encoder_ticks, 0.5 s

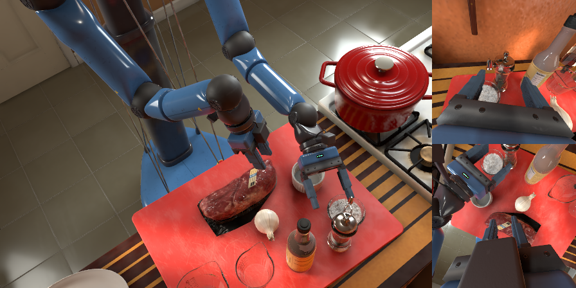R joints -21 34 95 4 -110 -9, 615 5 223, 29 18 -94, 52 -85 0, 32. L joints -5 23 71 32 -29 146, 771 96 132, 88 -33 -34, -36 -93 0, 78. Torso joints 756. Camera 1044 -306 1046, -53 24 -81, 57 81 -12
1809,2436,3130,2090,801,1951,32,1989,2314,2856,2409,1718,3710,78,756

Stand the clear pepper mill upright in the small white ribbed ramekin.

1809,2436,3126,2091,804,1951,32,1987,2351,2765,2463,1764,3649,78,757
